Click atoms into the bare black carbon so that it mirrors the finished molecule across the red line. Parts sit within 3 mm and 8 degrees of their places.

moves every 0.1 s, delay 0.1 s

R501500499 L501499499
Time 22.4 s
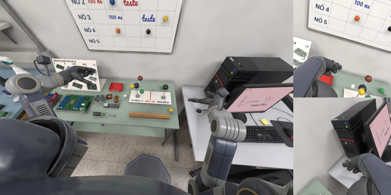C554 R567603324466558574592505538096t515488623i521606624m504606625r487607622l472604602e553634227 L427588344574561527533502406096t515512623i521394624m504394625r487393622l472396602e411621262 E513553

B503503500
B510511500
L499500500 B519521500
B527531500
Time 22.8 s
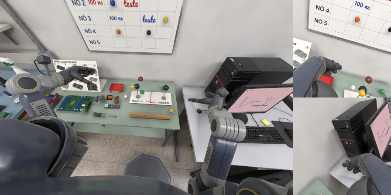C553 R567603325466557575592505538096t515488623i521606624m504606625r487607622l472604602e553634228 L427587345574561527533502406096t515512623i521394624m504394625r487393622l472396602e410621263 E513553

R495500505 B533538500
B537543499
B539544499
B538543500
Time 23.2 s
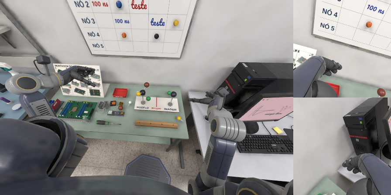C554 R567603325466558574592505538096t515488623i521606624m504606625r487607622l472604602e556634224 L427588344574561527533501406096t515512623i521394624m504394625r487393622l472396602e413621260 E513553

B534538500
B528532500
B520523500
B511513500
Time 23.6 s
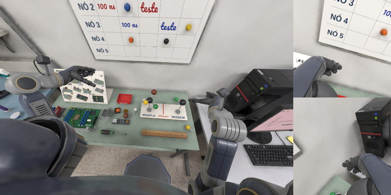C554 R568603324466558574592505538096t515488623i521606624m504606625r487607622l472604602e555634224 L428588344574561527533501406096t515512623i521394624m504394625r487393622l472396602e412621260 E513553

hold
hold
hold
hold
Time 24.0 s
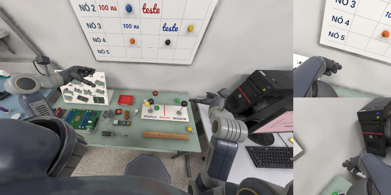C554 R568602324466558574592505538096t515488623i521606624m504606625r487607622l472604602e553634226 L428587344574561527533502406096t515512623i521394624m504394625r487393622l472396602e411621262 E513553

hold
hold
hold
hold
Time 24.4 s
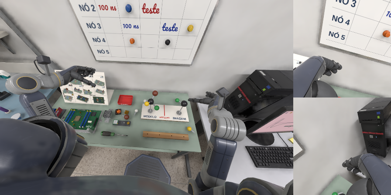C554 R568603324466558574592505538096t515488623i521606624m504606625r487607622l472604602e554634227 L427588344574561527533501406096t515512623i521394624m504394625r487393622l472396602e411621262 E513553

hold
hold
hold
Ri501500500r500494501l500499500
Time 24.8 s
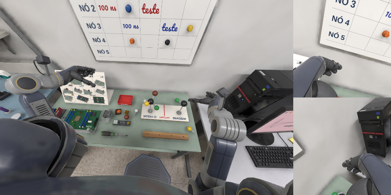C554 R567603324466558574592505538096t515488623i521606624m504606625r487607622l472604602e553634227 L427588344574561527533502406096t515512623i521394624m504394625r487393622l472396602e410621263 E513553

Ri502500500m501500500r500467498l502482507
Rm502500500r502439474l505451500
Ri502500500r502445453l507438474
Rr504470452l505457454
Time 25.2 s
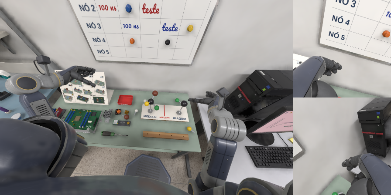C554 R567603324466558574592505538096t515488623i523605624m505606625r486555608l473567608e553634227 L427588344574561527533501406096t515512623i521394624m504394625r487393622l472396602e410621263 E513553

Rr502495472l503486462
Rr500500489l501500481
Rr500500495l501501493
R500504503500498498500t500507501i500490501m500493500
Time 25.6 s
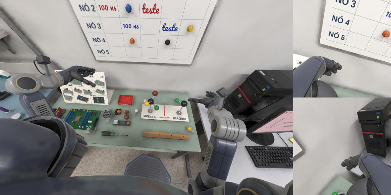C554 R567603324466558574592505538096t515488623i524605624m506606625r490541568l479539562e553634227 L427588344574561527533501406096t515512623i521394624m504394625r487393622l472396602e410621263 E513553

R498513512499495492500t500512501i500485501m500488500
R497520519497493488500t500512501i500487500m500488500
R497522521496491486500t500513500i500489500m500488500
R497520520497490485500t500513500i500490500m500488500
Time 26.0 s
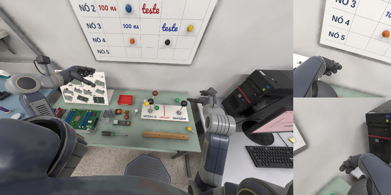C554 R566609331468564570589494546077t515500624i524590625m506594625r490540566l479539560e553634227 L427588344574561527533501406096t515512623i521394624m504394625r487393622l472396602e410621263 E513553

R497518518497490485500t500511500i500495500m500489500
R497516516497491485500t500505500i500496500m500495500
R496515515497491485500
R495515514496491484500t500510499i499493499m500496499r500501498l500500498
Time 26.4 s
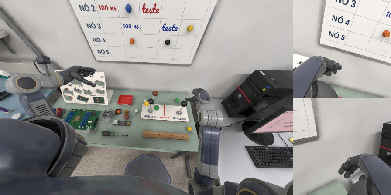C554 R565618339475575562577477559056t515512624i524582625m506583625r490540566l479539560e554634228 L427588344574561527533501406096t515512623i521394624m504394625r487393622l472396602e410621262 E513553

R495514514496491484500t500501500i500499500m500499500r500501500l500499500
R495513513496491485500t500509499i500495500m500494499r500500498l500500499
R496513513496491485500t500496500i500503500m501500500r500500501l500500501
R495512513496491485500i500502500
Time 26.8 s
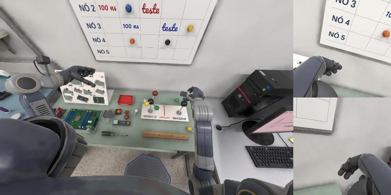C554 R563624345484582554563466570048t515516624i524579625m506580625r490541565l479539559e555634231 L427588344574561527533501406096t515512623i521394624m504394625r487393622l472396602e410621262 E513553

R495512512495491485500r500500501
R495512512495491485500
R494513512496491485500
R494513512496491485500
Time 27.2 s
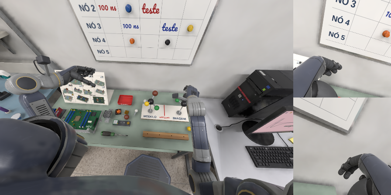C554 R561631351499589546541458581052t515513624i524580625m507580625r490540566l479539560e556633236 L427588344574561527533501406096t515512623i521394624m504394625r487393622l472396602e410621262 E513553

R495512512495491485500
R494512511495491485500
R494513511495492485500
R495513511495492484500
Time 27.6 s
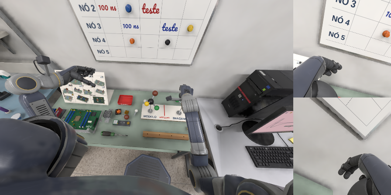C554 R559636356512591540521458588052t515513624i524581625m507580625r490540566l479539560e557633241 L427588344574561527533501406096t515512623i521394624m504394625r487393622l472396602e410621262 E513553

R495513511495491485500
R496513511495491485500
R496514511495492485500
R497515511495492485500
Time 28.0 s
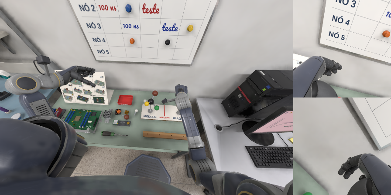C554 R557643362531588536497464593053t515513624i524581625m507580625r490540566l479539560e559631246 L427588344574561527533501406096t515512623i521394624m504394625r487393622l472396602e410621262 E513553

R498516511495492484500
R499516511495492484500
R499517511495492485500
R500519510495492485500
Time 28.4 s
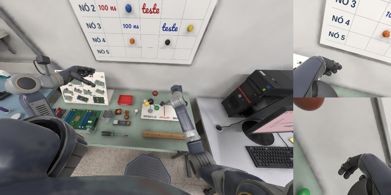C554 R556650368548581533477475594053t515513624i524581625m507580625r490540566l479539560e559630252 L427588344574561527533501406096t515512623i521394624m504394625r487393622l472396602e410621262 E513553

R503520509495493485500
R505521509494493485500
R506522509494492484500
R507524509495492484500
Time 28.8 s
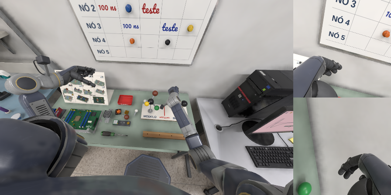C554 R558659373563570533462490592053t515513624i524581625m507580625r490540566l479539560e560628257 L427588344574561527533501406096t515512623i521394624m504394625r487393622l472396602e411621262 E513553

R509528508495493485500
R510528507495494488500
R510525504497497493500
R507518502
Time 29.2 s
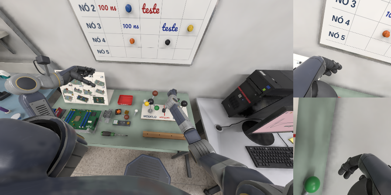C554 R562671376573559535453506588053t515513624i524581625m507580625r490540566l479539560e561625262 L427588344574561527533501406096t515512623i521394624m504394625r487393622l472396602e410621262 E513553

R503508500
hold
R501499498
hold
